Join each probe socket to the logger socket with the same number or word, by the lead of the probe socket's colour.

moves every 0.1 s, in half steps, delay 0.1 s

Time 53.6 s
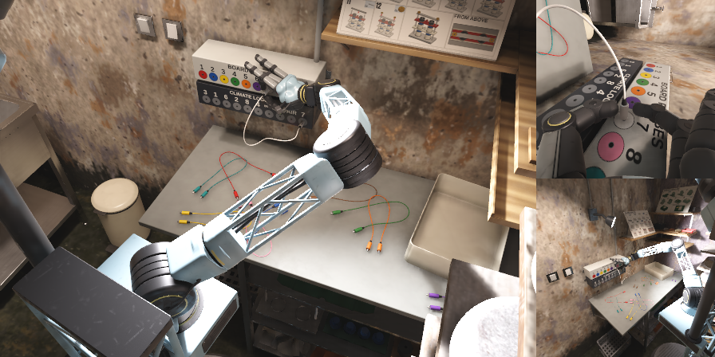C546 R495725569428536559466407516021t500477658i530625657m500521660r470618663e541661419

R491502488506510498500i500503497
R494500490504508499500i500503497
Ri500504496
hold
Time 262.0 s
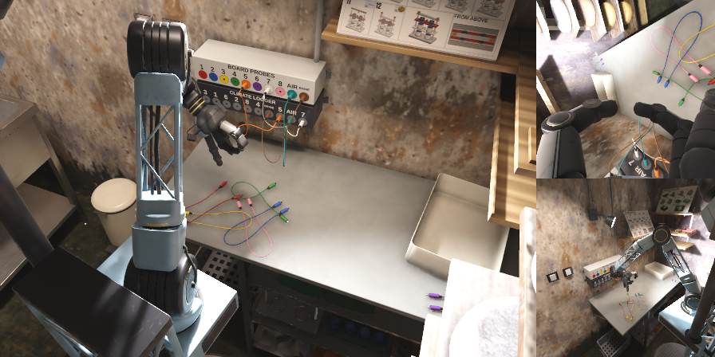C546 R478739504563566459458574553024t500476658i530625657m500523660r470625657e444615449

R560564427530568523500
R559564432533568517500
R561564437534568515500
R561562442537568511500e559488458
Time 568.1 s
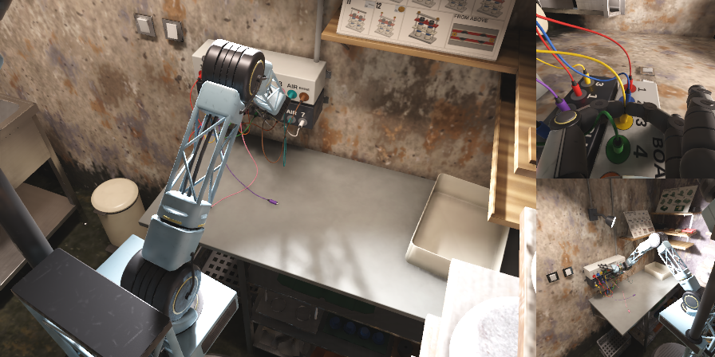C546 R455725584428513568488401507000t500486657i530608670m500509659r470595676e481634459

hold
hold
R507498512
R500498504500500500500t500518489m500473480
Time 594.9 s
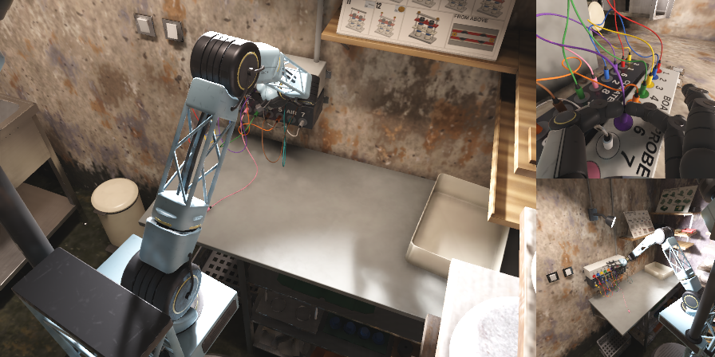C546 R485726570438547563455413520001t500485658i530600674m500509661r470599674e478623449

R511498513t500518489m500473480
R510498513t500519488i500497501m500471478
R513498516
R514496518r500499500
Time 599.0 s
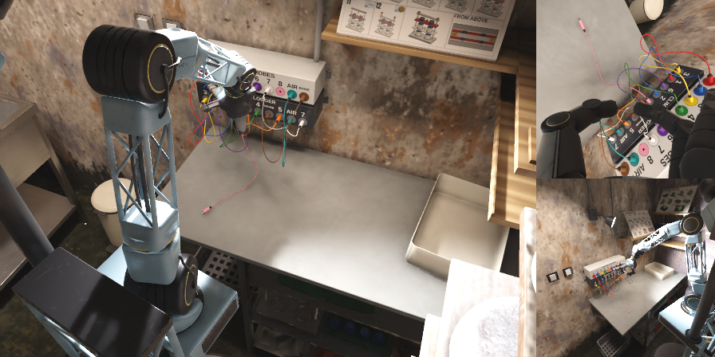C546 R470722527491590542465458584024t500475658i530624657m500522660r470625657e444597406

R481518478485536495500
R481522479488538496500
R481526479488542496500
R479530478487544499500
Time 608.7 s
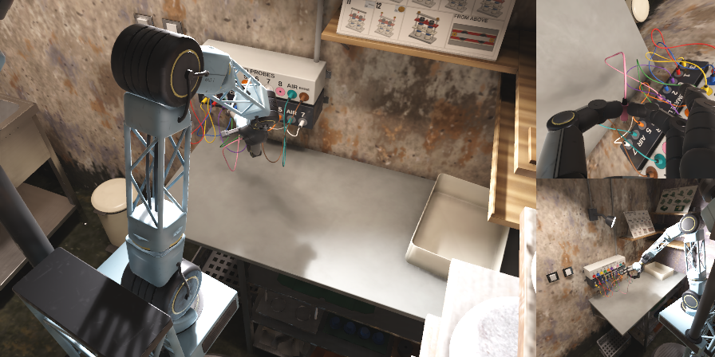C546 R482733519477581555468441574005t500484656i530596676m500512659r470596675e456598408

R533470530537458522500
R534472532541460529500
R529478530544466535500
R522484528542470537500
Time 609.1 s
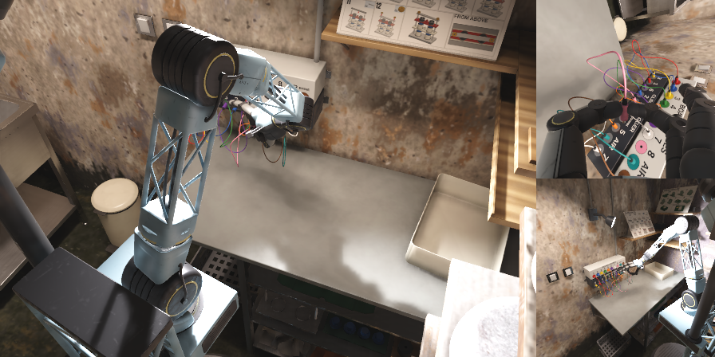C546 R487726525450561562460421546005t500484656i530596676m500512659r470596675e471604416

R522488528539474539500
R520490529537478539500
R521498537533482534500
R528516562519488522500
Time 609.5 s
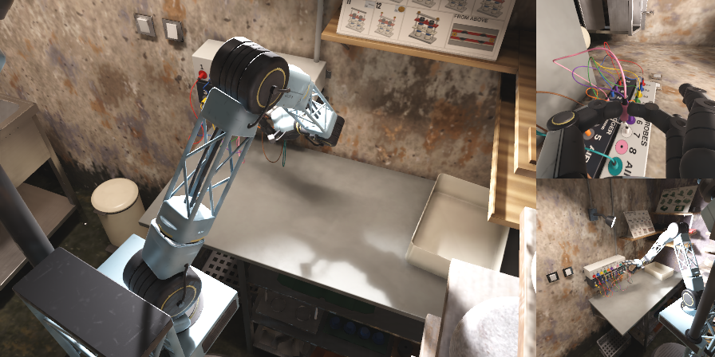C546 R492722532427527563477404515005t500484656i530596676m500512659r470596675e493618427

R535532585509494512500e556580566
R534530588e535566562
R526522573
R519510555t500517490i500499501m500471480r500499501
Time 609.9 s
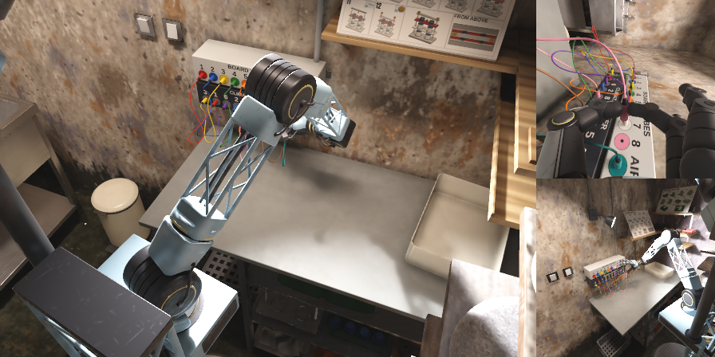C546 R499726547421513560487401504005t500484656i530596676m500512659r470596675e506633439

R513506538
R505504519
hold
hold
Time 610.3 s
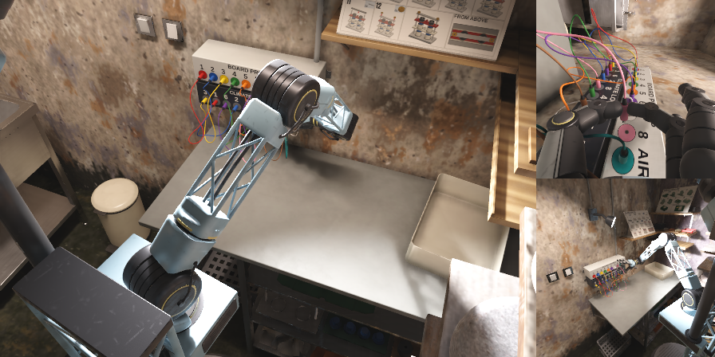C546 R502727555421513560487401505005t500483656i530595676m500511659r470595676e509639444

R500500500
hold
hold
hold
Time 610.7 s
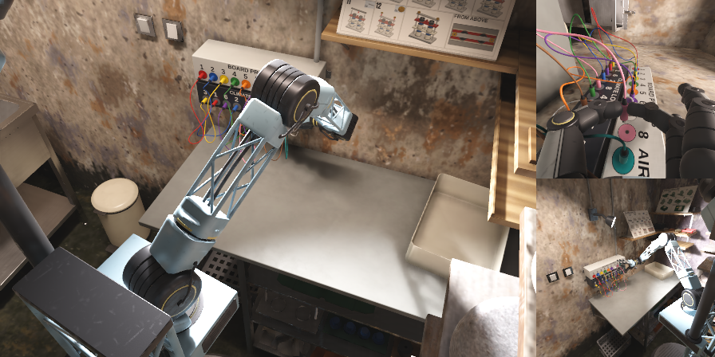C546 R502727555422513561487401505005t500483656i530595676m500511659r470595676e508639444

hold
hold
R506492510
R513486523498500501500
R515486528
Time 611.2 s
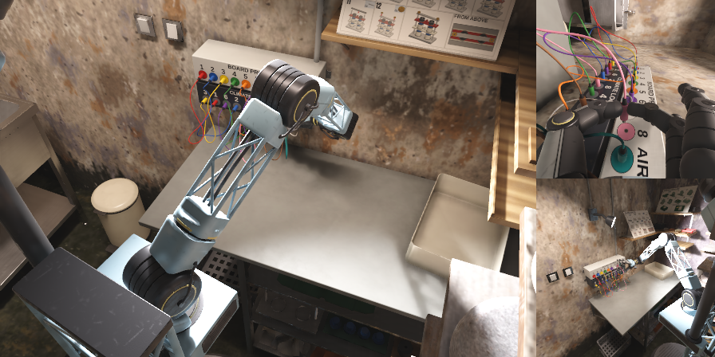C546 R503726557422513561487401505005t500483657i530595676m500511659r470595676e509639444

R512494525
R508498520
R503498518
R499498513499500498500
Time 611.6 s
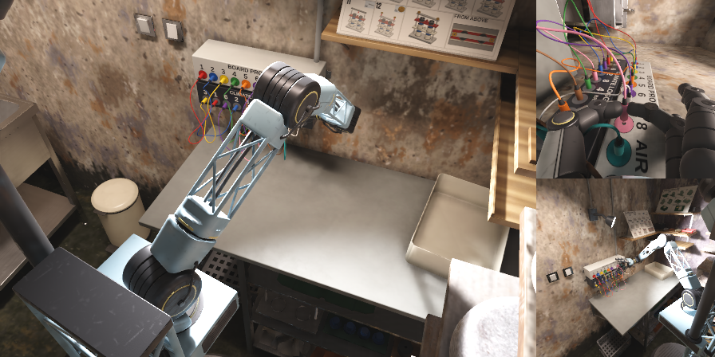C546 R505725562422513561488401506005t500483657i530595676m500511659r470595676e509641446

R498500511
R497502510
R499502509
R499500509
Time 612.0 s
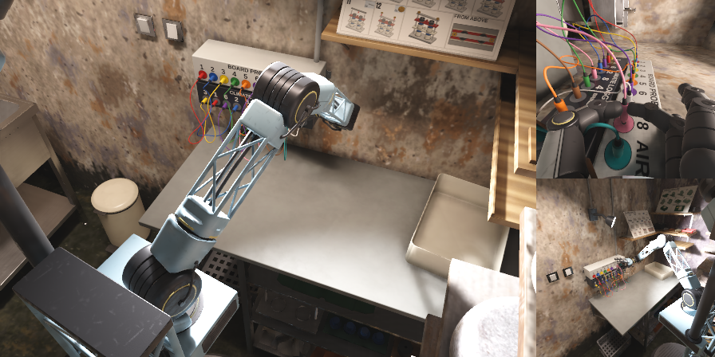C546 R504726564422514561487401506005t500484656i530595676m500511659r470595676e509642447

R503498507
R507498506500504500500
R510498505500506500500
R515498505502506499500
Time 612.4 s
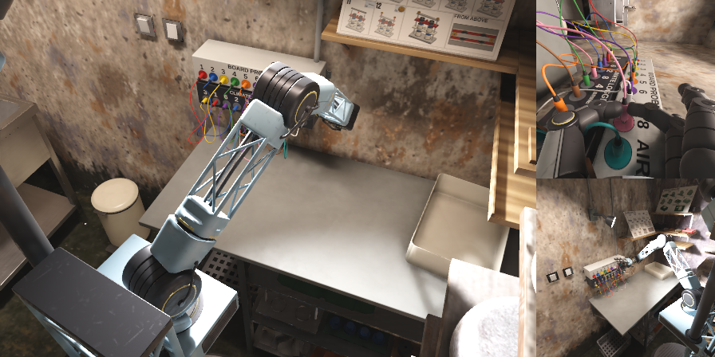C546 R505725565423514562487401506005t500483657i530595676m500511659r470595676e509643447

R517498504502506499500
R515498505
R511498506
hold
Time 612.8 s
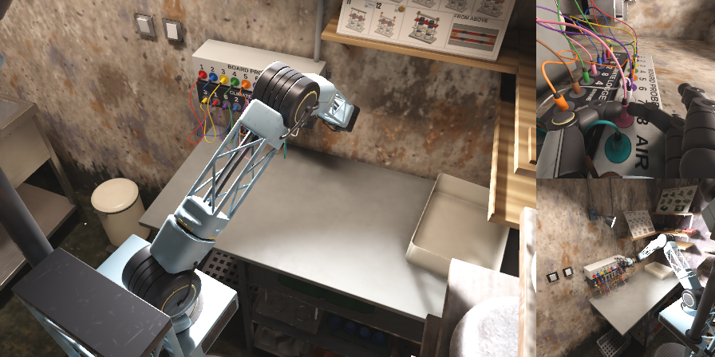C546 R506725565425513564488401506005t500483657i530595676m500511660r470595676e509642446

hold
hold
R503500503
R501500502t500518490
R500500500t500513493i500508496m500479486r500508496
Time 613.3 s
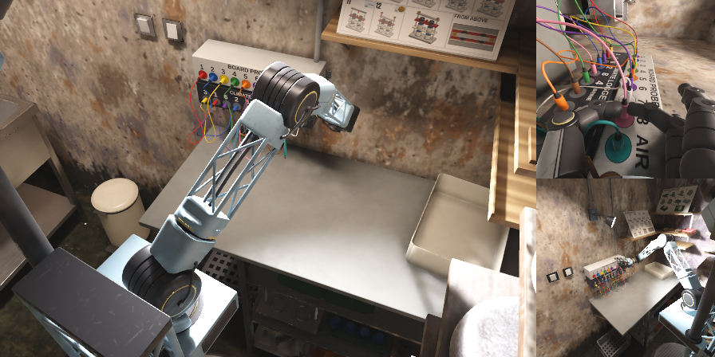C546 R506725565425513564488401506005t500483657i530595676m500511660r470595676e509642446

Rt500502498i500517491m500496495r500519490
R501500502t500495501i500521487m500508500r500523486
Rt500493501i500523484m500509500r500520486
Rt500493502i500515489m500510501r500512490
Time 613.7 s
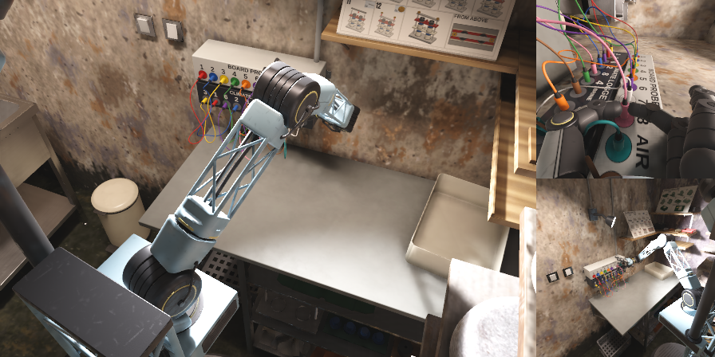C546 R506725565425513565488401506010t500482657i530612667m500515659r470614666e509641446

Rt500494501i500510492m500505501r500510491
Rt500496501m500501500r500508493
Rm500499500r500503497
Ri500502498r500503497
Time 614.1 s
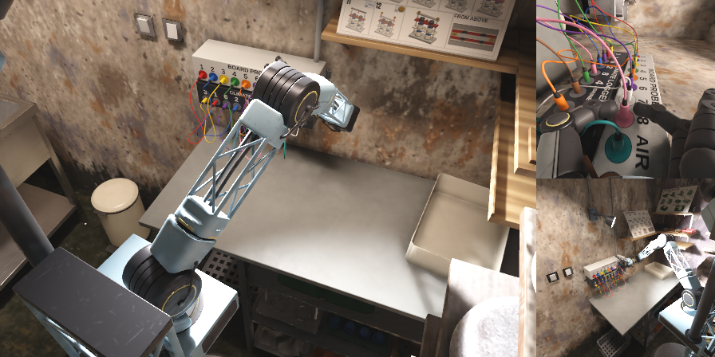C546 R506725565425513565487401506023t500475658i530623659m500521660r470620661e509641446

Rr500505496
Rt500501500r500503497
hold
R499500498t500502500r500505496
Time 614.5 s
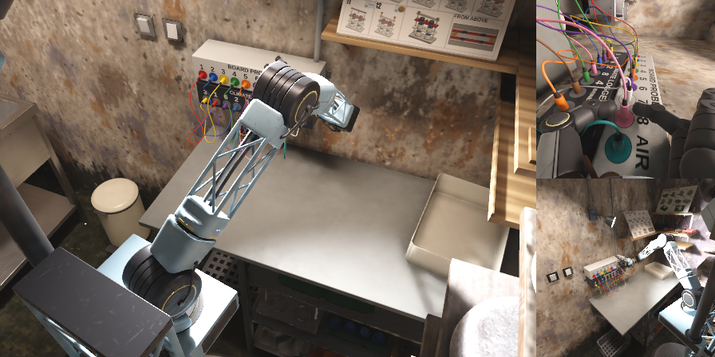C546 R506725565425514565487401506023t500475658i530623659m500521660r470620661e509641446

R497500493500502500500t500502500r500505496
R492500486500506500500t500502500
R491500482500508500500r500505496e485478489
R492500484499508498500
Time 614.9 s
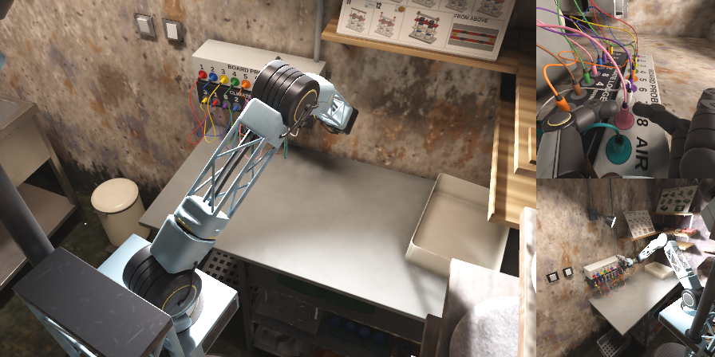C546 R505725563427513567488401506021t500477658i530623659m500521660r470623659e509640445

hold
hold
hold
Rt500503499i500502498m500497500
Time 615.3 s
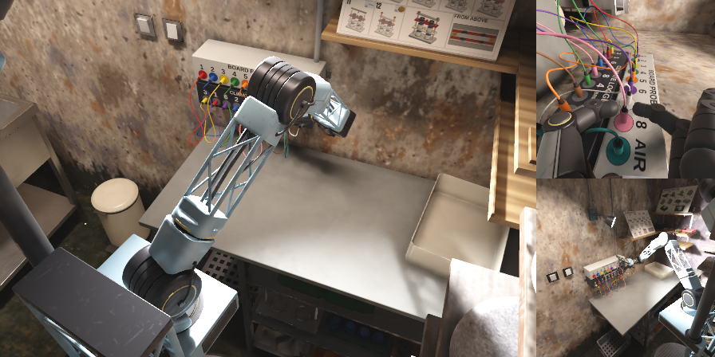C546 R505725562429514569487401507020t500477658i530623659m500521660r470623658e506637443

R497500499t500505499m500495500
Rt500505500
Rt500504500m500495500
Rt500503500m500495500
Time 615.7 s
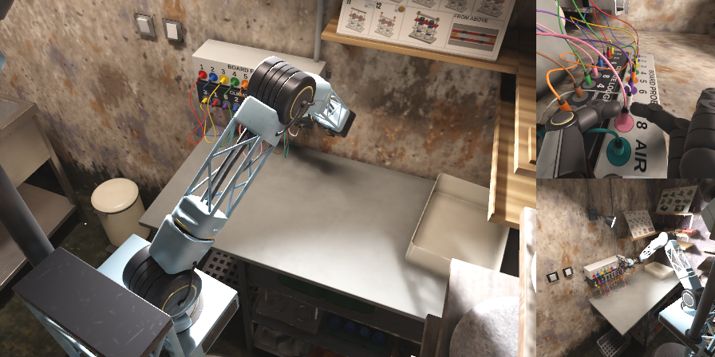C546 R504725562429514569487401507012t500481658i530622660m500516660r470623658e506637444

Rt500503500m500495500
Rt500504500m500495500
Rt500504500m500495500
Rt500504500m500499500
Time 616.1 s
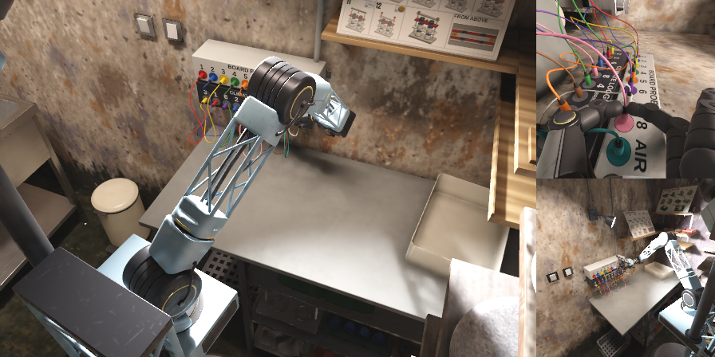C546 R504725562429514569487401507004t500484658i530622660m500511660r470623658e506637444

Rt500506496i500501499m500489494r500499500
Rt500514491i500498502m500478485r500496503
Rt500519487i500494505m500470478r500493506
Ri500492506r500493505
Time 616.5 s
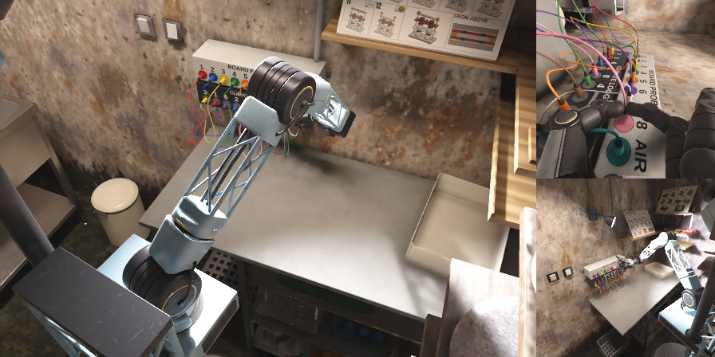C546 R504725562429514569487401507000t500486658i530620661m500509660r470617663e506637444

Ri500491507r500495504
Ri500493505r500495503
Ri500493505r500493504
Ri500496503r500496503
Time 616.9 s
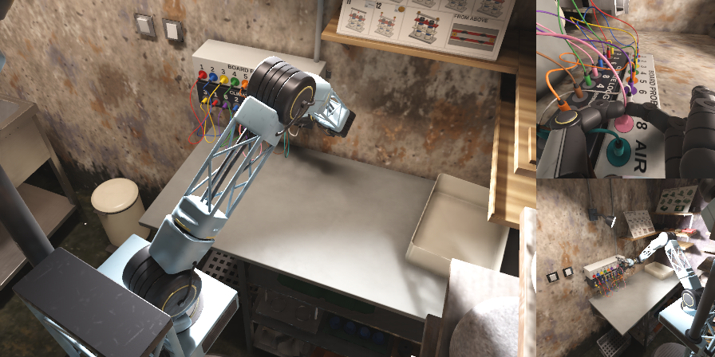C546 R504725562428514568487401507000t500486657i530611668m500509659r470610669e506637444

Ri500496502
Ri500499501
R503498501
hold
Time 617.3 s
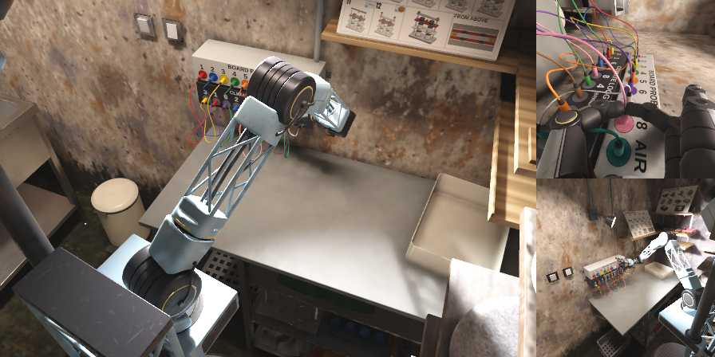C546 R504725562428514568487401507000t500486657i530604673m500509659r470607671e506637444

hold
hold
R508498499
R513496499
R512496504
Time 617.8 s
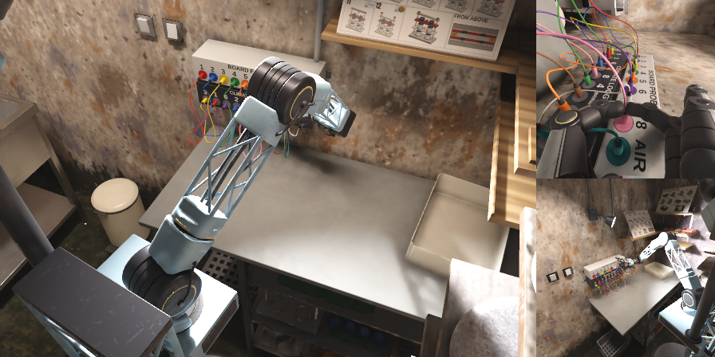C546 R505725561428514568487401507000t500486657i530606672m500509659r470608671e506637444

R512498508
R511500511
R511498511
R513498510
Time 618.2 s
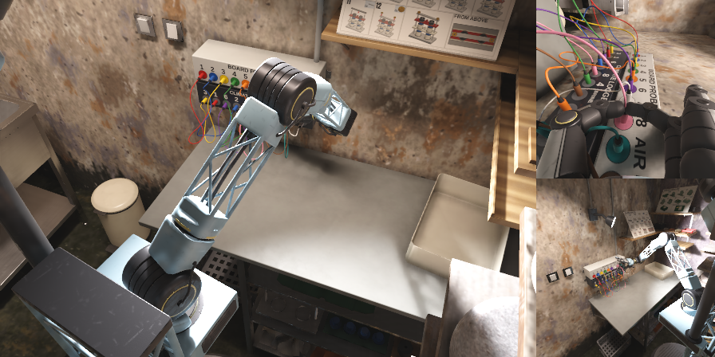C546 R505725562428514568487401507000t500486657i530606672m500509659r470608671e507638444

R514498514
R515498518
R517498521
R518498523
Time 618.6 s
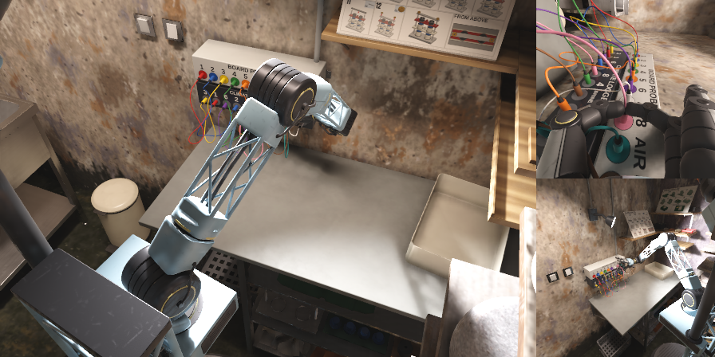C546 R505725562428514568487401507000t500486657i530606672m500509659r470608671e507638444

R521498526
hold
hold
R511498513500500500500
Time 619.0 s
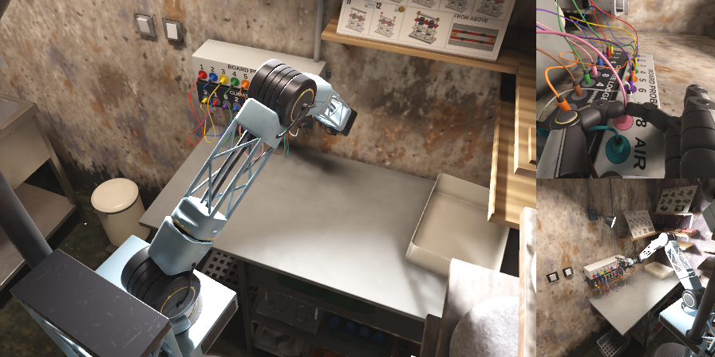C546 R505725562428514568487401507000t500486657i530606672m500509659r470608671e507639444

R503498503i500503498m500472480
R501498502498498501500t500511492i500505496m500481487r500505497
R503498501t500499498i500512491m500499496r500510493
Rt500490501m500512500r500515488
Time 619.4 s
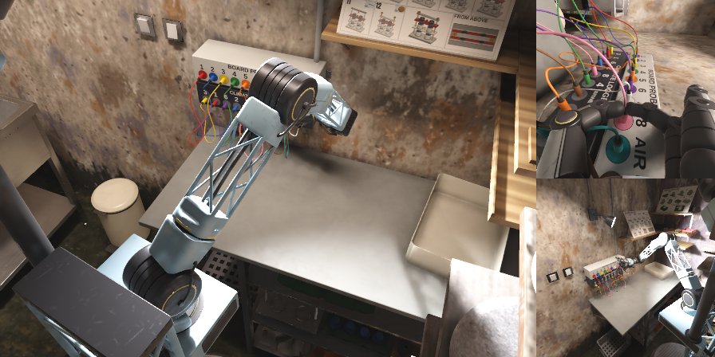C546 R505725562427514567488401507000t500486657i530607671m500509659r470609669e507638444

Rt500488502i500519485m500514501
Rt500488502m500515502r500508493
Rt500494500m500507501r500505496
Rt500499499i500504496m500502500
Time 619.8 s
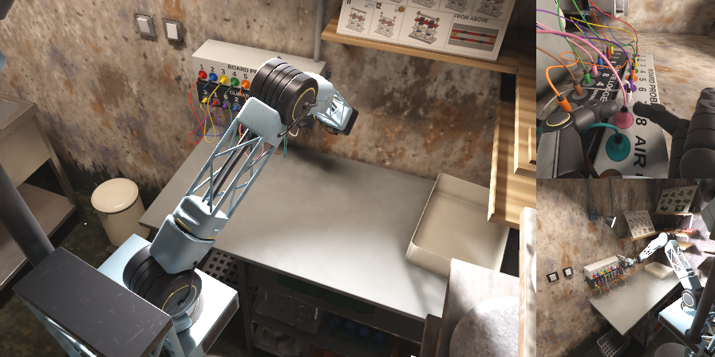C546 R506725562427514567488401507025t500475659i530623659m500523660r470623659e507638444

Rm500499500
Rt500501500
Rm500499500
hold
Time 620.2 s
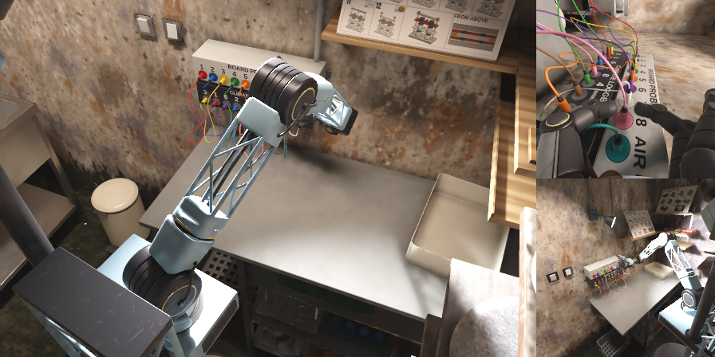C546 R505725562427514567488401507025t500475657i530624657m500523660r470625657e507638444

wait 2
R500498496
R507498478
R512494454
R504488428
